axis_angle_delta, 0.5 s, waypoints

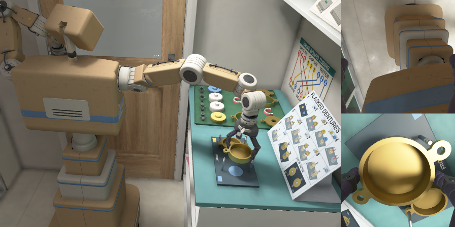R -213 -732 125, -2 2 -100, 55 84 1, 87, tips 0 -54 146, 0 50 147. L 185 128 172, 0 0 -100, 0 -100 0, 126, tips 0 75 146, 0 -74 147. Base. Camera -1093 -477 895, 82 3 -57, 7 -100 4

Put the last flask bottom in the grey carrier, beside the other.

right position: -0.2 0.1 -3.0; rotation: 0.18 0.90 -0.38 1.3; gripper: 7.2; thumb: 0.0 1.0 0.0; index: 0.0 -1.5 0.0
left position: 0.0 0.0 0.0; rotation: 0.12 0.99 0.07 0.1
base: 0.0 0.0 0.0
